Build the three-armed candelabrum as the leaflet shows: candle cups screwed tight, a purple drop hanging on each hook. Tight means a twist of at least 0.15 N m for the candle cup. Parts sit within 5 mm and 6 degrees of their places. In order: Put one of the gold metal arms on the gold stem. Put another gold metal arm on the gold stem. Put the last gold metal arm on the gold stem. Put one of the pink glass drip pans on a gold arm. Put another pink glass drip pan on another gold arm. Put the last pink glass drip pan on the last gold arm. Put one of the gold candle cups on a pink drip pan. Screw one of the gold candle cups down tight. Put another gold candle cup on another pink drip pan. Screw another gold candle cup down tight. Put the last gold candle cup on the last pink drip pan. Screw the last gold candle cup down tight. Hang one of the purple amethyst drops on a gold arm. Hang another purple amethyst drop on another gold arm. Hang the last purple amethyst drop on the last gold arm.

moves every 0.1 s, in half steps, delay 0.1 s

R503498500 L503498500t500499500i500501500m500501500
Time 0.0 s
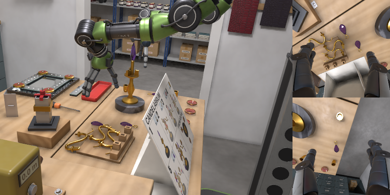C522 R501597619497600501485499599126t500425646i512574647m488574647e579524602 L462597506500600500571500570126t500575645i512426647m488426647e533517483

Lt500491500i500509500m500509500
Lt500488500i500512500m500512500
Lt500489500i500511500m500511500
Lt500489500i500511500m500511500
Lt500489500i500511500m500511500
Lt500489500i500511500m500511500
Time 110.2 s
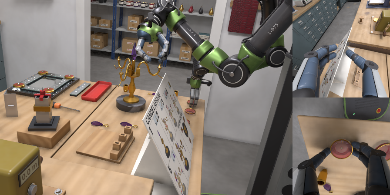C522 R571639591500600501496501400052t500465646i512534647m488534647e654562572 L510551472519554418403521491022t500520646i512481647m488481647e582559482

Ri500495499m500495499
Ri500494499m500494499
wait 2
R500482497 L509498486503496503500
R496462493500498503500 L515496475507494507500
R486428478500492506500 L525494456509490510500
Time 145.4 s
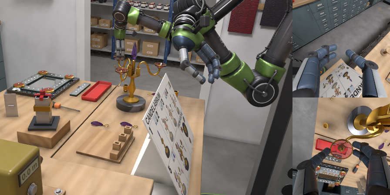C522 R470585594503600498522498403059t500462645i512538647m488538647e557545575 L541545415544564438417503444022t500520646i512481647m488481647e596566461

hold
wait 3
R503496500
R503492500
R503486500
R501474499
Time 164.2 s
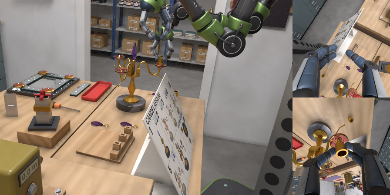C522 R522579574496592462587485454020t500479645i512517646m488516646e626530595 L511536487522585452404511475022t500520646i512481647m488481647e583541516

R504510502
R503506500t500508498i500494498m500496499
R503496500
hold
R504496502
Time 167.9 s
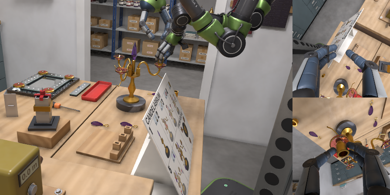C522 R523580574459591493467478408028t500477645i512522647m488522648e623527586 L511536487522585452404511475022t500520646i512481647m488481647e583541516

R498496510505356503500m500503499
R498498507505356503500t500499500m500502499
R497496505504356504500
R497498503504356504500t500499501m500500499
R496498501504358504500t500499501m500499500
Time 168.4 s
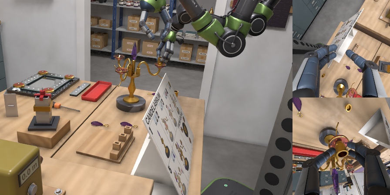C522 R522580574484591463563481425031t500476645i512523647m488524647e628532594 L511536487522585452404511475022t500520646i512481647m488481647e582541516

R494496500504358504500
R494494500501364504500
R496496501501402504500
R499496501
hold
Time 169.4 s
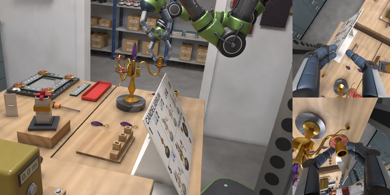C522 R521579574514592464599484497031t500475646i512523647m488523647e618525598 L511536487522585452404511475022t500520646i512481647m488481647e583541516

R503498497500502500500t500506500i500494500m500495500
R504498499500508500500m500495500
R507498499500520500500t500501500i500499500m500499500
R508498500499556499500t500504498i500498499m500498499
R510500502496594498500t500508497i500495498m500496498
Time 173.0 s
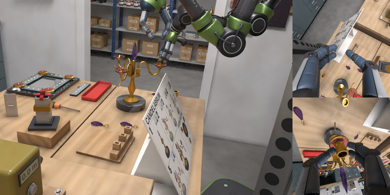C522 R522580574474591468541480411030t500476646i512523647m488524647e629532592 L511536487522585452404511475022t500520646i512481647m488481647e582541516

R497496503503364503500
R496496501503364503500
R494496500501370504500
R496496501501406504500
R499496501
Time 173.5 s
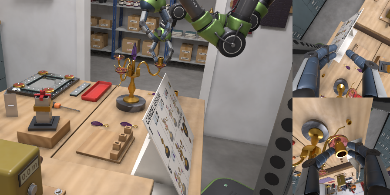C522 R521580574513592462598482490031t500475646i512523647m488524647e618526597 L511536487522585452404511475022t500520646i512481647m488481647e582541516

hold
hold
hold
hold
hold
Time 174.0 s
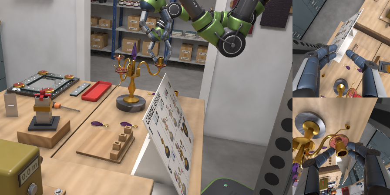C522 R522579574514592463599483497031t500475646i512523647m488524647e618525598 L511536487522585452404511475022t500520646i512481647m488481647e583541516

R501498499t500504500i500495500m500496500
R503498497500502500500t500505500i500494500m500495500
R506498497500508500500t500505500m500495500
R507498499500520500500t500501500i500496500m500495500
R508500500499556499500t500503499i500498499m500499500
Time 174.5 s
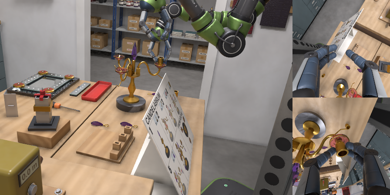C522 R521579574514592463598483494024t500478646i512519647m488519647e619526597 L511536487522585452404511475022t500520646i512481647m488481647e583541516

R510500502497594500500t500507497i500496498m500497498
R510500502497622500500t500511496i500494498m500495498
R513500502497632500500t500511496i500494498
R511498501497636500500
R513498499497638500500
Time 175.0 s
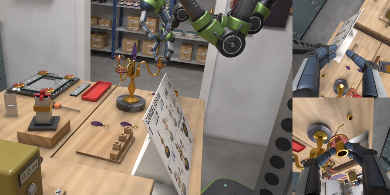C522 R522580574487591461571481432021t500479645i512516646m488517646e629532594 L511536487522585452404511475022t500520646i512481647m488481647e583541516

R511498498497638500500
R511498498497638500500
R510498496499638499500
R510498496497638497500
R509498495497638497500
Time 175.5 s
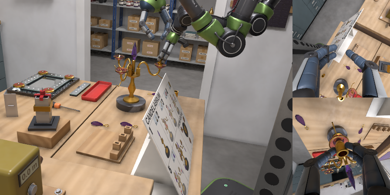C522 R522580574459590487482478404020t500480645i512517646m488518646e625528586 L511536487522585452404511475022t500520646i512481647m488481647e583541516

R507498496497630497500
R507496496500592497500t500508498m500493498
R507496499500550497500
hold
hold
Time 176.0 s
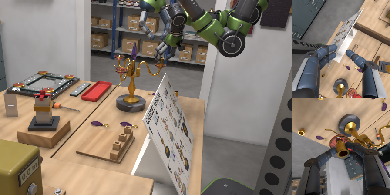C522 R523580573461591516424478439020t500481645i512518646m488519646e614519580 L511536487522585452404511475022t500520646i512481647m488481647e583541516

hold
hold
R504498499500500500500t500506498i500491497m500492497
hold
hold
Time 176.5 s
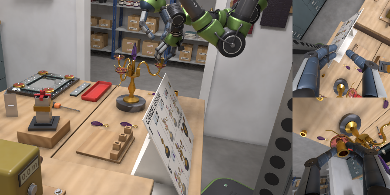C522 R523580573462591517423478440020t500482645i512518647m488519646e613519580 L511536487522585452404511475022t500520646i512481647m488481647e583541516

hold
R505496503499492501500i500493498
R505496503499480501500t500502499i500497499m500497499
R505498506501442501500t500499500i500501500m500501500
R504498507501404501500t500498500i500502500m500502500
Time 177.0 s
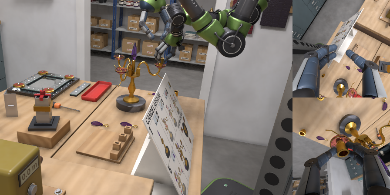C522 R523580574460591512429478433022t500481645i512519647m488520646e615521581 L511536487522585452404511475022t500520646i512481647m488481647e583541516

R504498507504376502500t500497500i500503500m500503500
R502496509504364502500t500497500i500503500m500503500
R500496508505362503500
R497498508505362503500m500501500
R497498505504362504500t500499500i500501500
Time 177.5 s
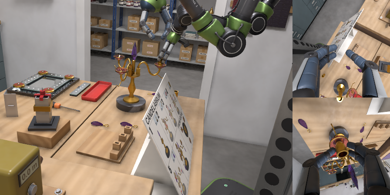C522 R522580574466591476513479403029t500477645i512522647m488523647e628531589 L511536487522585452404511475022t500520646i512481647m488481647e582541516

R496498504504362504500t500499500
R497496503504362504500
R496496501504364504500
R496496501503364503500
R494496500503370503500
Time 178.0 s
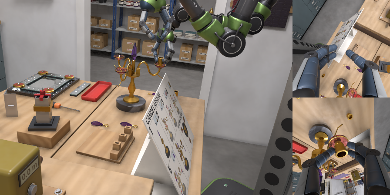C522 R522580574500592460589482458031t500476645i512523647m488523647e624529596 L511536487522585452404511475022t500520646i512481647m488481647e582541516

R497496500503406503500
hold
R504498502
hold
hold
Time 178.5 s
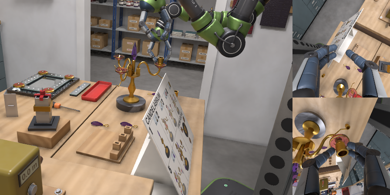C522 R521580574515592464599483497030t500476645i512523647m488523647e618525597 L511536487522585452404511475022t500520646i512481647m488481647e583541516

hold
hold
Rt500503500i500495500m500496500
R503498500500502500500t500504500m500495500
R503498500500508500500t500504500i500494500
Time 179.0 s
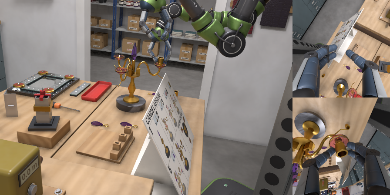C522 R521580574514592464599483496026t500478645i512520647m488521647e618525597 L511536487522585452404511475022t500520646i512481647m488481647e582541516

R506498500499520501500t500499500i500496500m500495500
R508498500497556500500t500502499i500498499m500499499
R510500502497594500500t500506498i500496498m500497499
R510500502497622500500t500511497i500495498m500495498
R510500502497632500500
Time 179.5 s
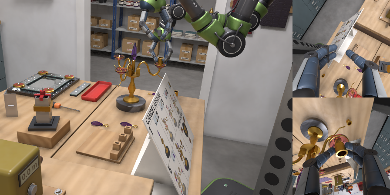C522 R522580574498591459587482455022t500478645i512517646m488517646e625530596 L511536487522585452404511475022t500520646i512481647m488481647e583541516

R511498501497636500500i500495499
R511498501497638500500m500495498
R511498498497638500500
R511498498497638500500
R510498496497638497500i500494498
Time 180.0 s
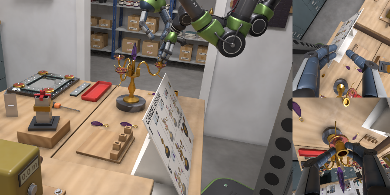C522 R522580574463590477511479403021t500479645i512517647m488518646e629531589 L511536487522585452404511475022t500520646i512481647m488481647e583541516

R510498496497638497500
R509498495497636497500
R509498495497628497500
R507496496499592499500
R507496499500550497500
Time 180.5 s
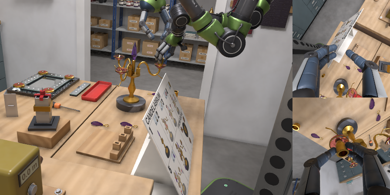C522 R522580573460590515426478436021t500481645i512518647m488518646e615521581 L511536487522585452404511475022t500520646i512481647m488481647e583541516

hold
hold
Rt500507498i500492497m500492498
hold
R506498500500500500500
hold
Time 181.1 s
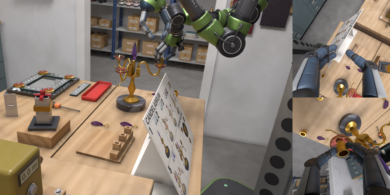C522 R523580574461591516423478440021t500481645i512519647m488519646e613519580 L511536487522585452404511475022t500520646i512481647m488481647e583541516

hold
hold
R504496502499492501500t500504498i500494498m500495498
R505496503499480501500t500501500i500499500m500499500
R504498504500444500500t500499500i500501500m500501500
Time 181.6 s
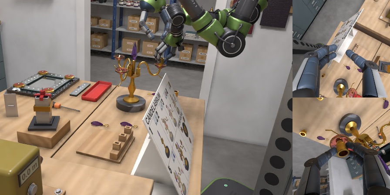C522 R523580574461591515425478438022t500481645i512519647m488519646e614519581 L511536487522585452404511475022t500520646i512481647m488481647e583541516

R505498506501406501500t500497500i500502500m500503500
R504498507504376502500t500496500i500503500m500504500
R502496509504364502500t500497500
R500496508505362503500
R497498508505362503500t500499500i500502500
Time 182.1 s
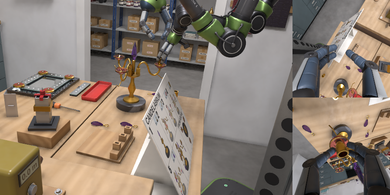C522 R523580574462591483493479402029t500477645i512523647m488524647e627530588 L511536487522585452404511475022t500520646i512481647m488481647e583541516

R497498505505362503500t500499500
R496498504504362504500
R497498503503362503500
R496498501503364503500
R496496501503364503500
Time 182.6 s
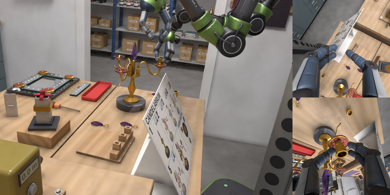C522 R522580574496592460584481449031t500476645i512524647m488524647e627531595 L511536487522585452404511475022t500520646i512481647m488481647e582541516

R494496500503370503500
R497496500501406504500
hold
hold
hold
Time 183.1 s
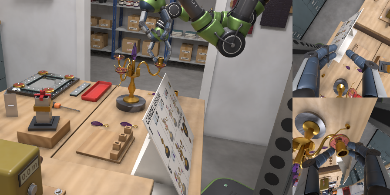C522 R521580574514592463599483497031t500476645i512524647m488524647e618525597 L511536487522585452404511475022t500520646i512481647m488481647e583541516

hold
hold
hold
Rt500504500i500495499m500495500
R503498500500502500500i500494499
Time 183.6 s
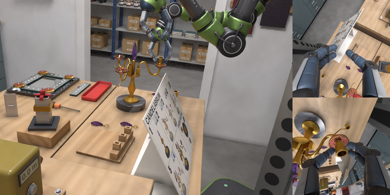C522 R522580574514592463599483497028t500477645i512522647m488522647e618525597 L511536487522585452404511475022t500520646i512481647m488481647e583541516

R503498500500508500500t500504501m500495500
R504498502500520500500t500499500i500495500m500495500
R507498502499556499500t500503499i500499500m500498499
R511500503499594499500t500506497i500497499m500496498
R510500502497622500500t500510496i500496498m500495497
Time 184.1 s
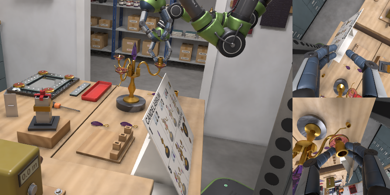C522 R522580574502592460591482463022t500478645i512517646m488517646e622528597 L511536487522585452404511475022t500520646i512481647m488481647e583541516

R511500501497632500500i500495498m500495498
R511498501497636500500t500510497m500495499
R513498499497638500500
R511498498497638500500
R511498498497638500500
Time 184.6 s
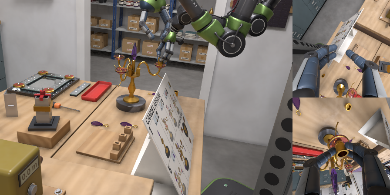C522 R522580574469590471529480407021t500480645i512517646m488518646e630532591 L511536487522585452404511475022t500520646i512481647m488481647e583541516

R510498496499636499500i500495499m500494498
R510498496497636497500
R507498496497636497500
R506496495497630497500
R507496496500594497500
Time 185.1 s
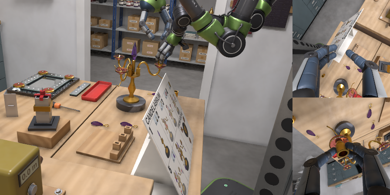C522 R522580573459590511433477430020t500481644i512518646m488518646e618523582 L511536487522585452404511475022t500520646i512481647m488481647e583541516

Rt500507498i500493497
hold
hold
hold
hold
